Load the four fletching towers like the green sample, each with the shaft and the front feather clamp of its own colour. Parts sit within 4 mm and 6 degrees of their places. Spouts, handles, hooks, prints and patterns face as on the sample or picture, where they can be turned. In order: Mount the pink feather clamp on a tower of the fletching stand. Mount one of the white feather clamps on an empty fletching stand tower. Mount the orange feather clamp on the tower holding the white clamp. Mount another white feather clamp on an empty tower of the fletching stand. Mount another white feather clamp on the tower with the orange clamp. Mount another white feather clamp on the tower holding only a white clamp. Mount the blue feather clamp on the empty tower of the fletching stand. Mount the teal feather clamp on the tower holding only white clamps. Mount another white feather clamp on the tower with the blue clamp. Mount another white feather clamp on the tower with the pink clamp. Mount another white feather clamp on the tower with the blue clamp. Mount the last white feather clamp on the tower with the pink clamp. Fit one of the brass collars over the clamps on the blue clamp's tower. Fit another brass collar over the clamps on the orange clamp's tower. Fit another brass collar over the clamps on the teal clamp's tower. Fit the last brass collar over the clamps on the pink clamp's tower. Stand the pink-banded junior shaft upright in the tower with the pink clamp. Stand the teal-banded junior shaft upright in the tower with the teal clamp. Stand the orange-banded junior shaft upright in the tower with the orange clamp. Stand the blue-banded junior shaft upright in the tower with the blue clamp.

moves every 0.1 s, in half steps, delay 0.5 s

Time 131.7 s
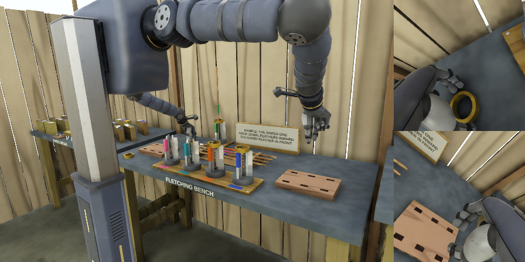C514 R598562458500600500563500578028t515526624i523568625m507569626r490540566l478539559e553477373 L486608633501600500459500409061t515492625i524415626m506416626r490459566l479460559e420519567

L500500500500500500500t500501500i500505500m500500499
Li500506500
Li500506500
Lt500498500i500501500m500501500
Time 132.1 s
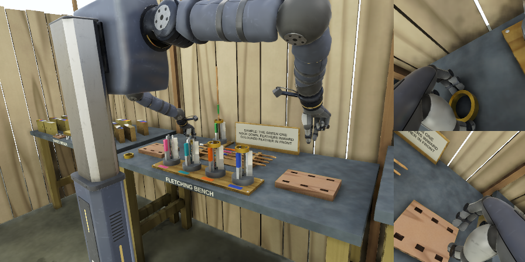C514 R598562458500600500563500578028t515526624i523568625m507569626r490540566l478539559e553477373 L485608633500600500459500409053t515489625i524419626m506422626r490459566l479460559e421520566

Lt500493500i500501500m500503500r500500499
Lt501488499i500503499m500505499r500500497l500500498
Lt501487499i499505499m500505499
Lm500505499r500500497l501500497
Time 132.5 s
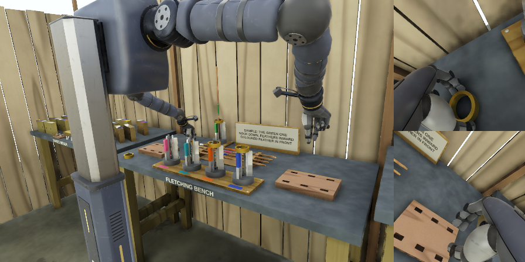C514 R598562458500600500563500578028t515526624i523568625m507569626r490540566l478539559e553477373 L486608633500600500459500409051t515490625i524425626m506423625r490459566l479460559e422520566

Lt501488499i499508499m500507499r500500497
Ll501499498
Lr500500497l500500498
hold
L500498500t500487499i499506499r500500497l500500498
L500490500
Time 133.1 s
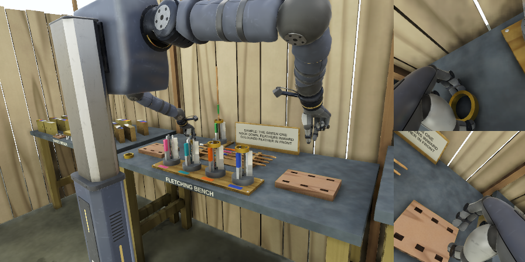C514 R598562458500600500563500578028t515526624i523568625m507569626r490540566l478539559e553477373 L485608633500600500459500409048t515488625i524425626m506424625r490460563l479460556e422520566

L501478496
L504460478500502500500r500499498l500499498e456488517
L504446456
L507444426500504500500
L511448402500508500500
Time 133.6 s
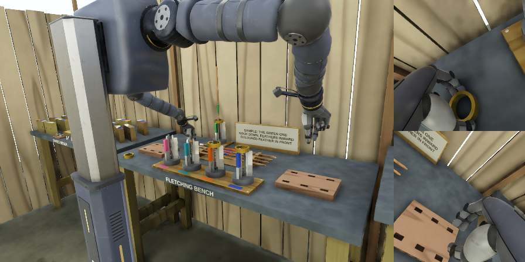C514 R598562458500600500563500578028t515526624i523568625m507569626r490540566l478539559e553477373 L485608633500600500459500409048t515488625i524426626m506424625r490460559l479460553e422520566

L516450386500508500500r499499499l500499499
L517450381499508502500
L516452378497508500500e472500497
L516452378498510499500e482500497
